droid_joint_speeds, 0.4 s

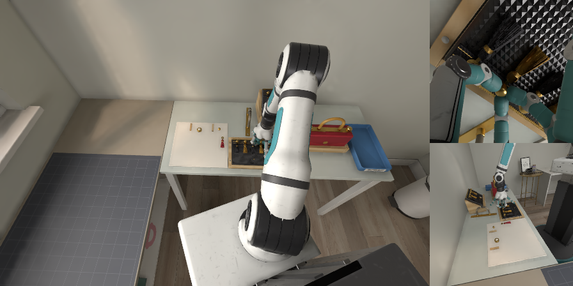R joints 32 54 102 0 24 -91, 492 -274 26, 0 0 -100, 53 85 0, 11, tips 0 -13 133, 108 -35 134, 8 10 133, -8 11 133, -104 -34 137. Torso joints 750. Camera 9 161 924, 52 -19 -83, -34 -94 0

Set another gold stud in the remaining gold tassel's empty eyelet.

[0.00, 0.00, 0.00, 0.00, 0.00, 0.00, 0.92, 0.000, -0.007, 0.004, 0.000, 0.000, 0.000, 0.004, 0.007, 0.003, -0.005, 0.005, 0.002, 0.011, 0.002, 0.007, 0.000]
